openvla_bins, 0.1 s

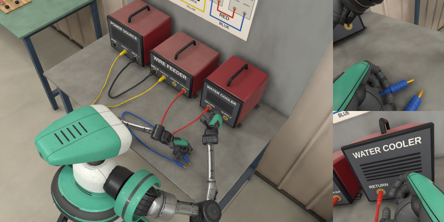R 210 23 1625, -37 -22 90, 84 -50 23, 14, tips 17 27 106, 17 67 108, 6 44 74, -10 40 66, -22 40 59. L 90 237 1592, 17 86 49, -88 36 -32, 2, tips 18 -34 107, 19 -58 108, 6 -43 74, -10 -40 66, -21 -39 60. Base. Camera 1398, 2 -61 -79

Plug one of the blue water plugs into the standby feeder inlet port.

128 128 128 128 128 128 38 128 128 128 128 128 128 128 128 128 128 128 128 128 128 128 128 128 128 128 128 128 0 129 128 127 129 132 127 128 128 128 128 128 128 128 128 127 128 128 128
